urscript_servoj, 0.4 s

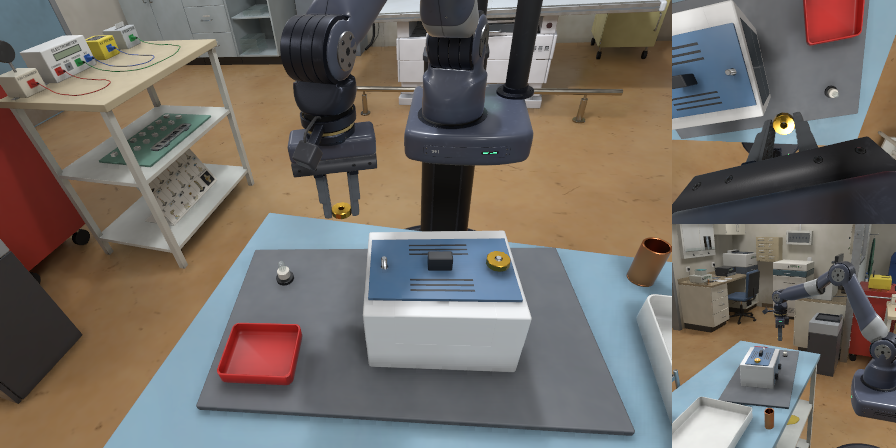R joints 17 43 67 0 70 -31, 570 -152 985, 0 0 -100, 25 -97 0, 29. Torso joints 507. Base. Camera 1026 -7 1345, -73 -25 -63, -23 97 -12
servoj([0.2912, 0.7467, 1.1667, 0.0049, 1.2295, -0.5423])
rq_move(188)
set_torso([0.507])
set_base([0.000, 0.000, 0.0000])

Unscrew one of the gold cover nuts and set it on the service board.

servoj([0.3999, 0.7722, 1.3328, -0.0007, 1.0328, -0.1573])
rq_move(202)
